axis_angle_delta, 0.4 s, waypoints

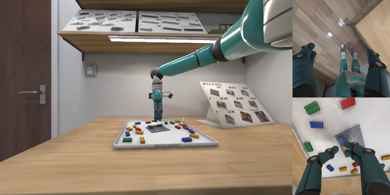R 480 -483 54, -3 2 -100, -69 72 4, 13, tips 0 -15 145, 12 14 147, -12 15 147. L 471 155 219, 0 0 -100, 0 -100 0, 126, tips 0 75 145, 12 -74 147, -12 -74 147. Base. Head -46 0. Camera 159 -65 161, 70 -72 0, -72 -70 0

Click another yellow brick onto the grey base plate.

right position: -0.3 3.3 -0.3; rotation: -0.03 -0.04 -1.00 4.3; gripper: 2.1; thumb: 0.0 -0.4 0.0; index: 0.0 0.4 0.0; middle: 0.0 0.3 0.0
left position: -0.1 0.0 0.0
base: 0.0 0.0 0.0
head: 0.1 0.0
